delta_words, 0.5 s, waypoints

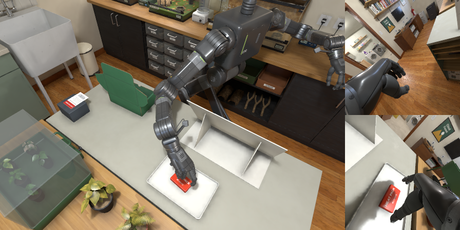R 50 776 374, -8 99 -8, 73 0 -69, 96, tips 15 -12 123, 24 106 124, 6 107 125, -10 40 66, -21 39 60. L 854 675 822, 4 97 -25, -15 26 95, 30, tips 15 -25 124, 21 -69 125, 4 -70 125, -12 -70 121, -28 -72 110. Base. Camera 1660, 1 75 67, 100 -1 0

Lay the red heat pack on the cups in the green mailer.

R right 1 down 65 near 3 cw 1 close 1t500500500i500500500m500500500r500500499l500500500 L right 0t499500500i500499500r500499500l500500500 B500500500
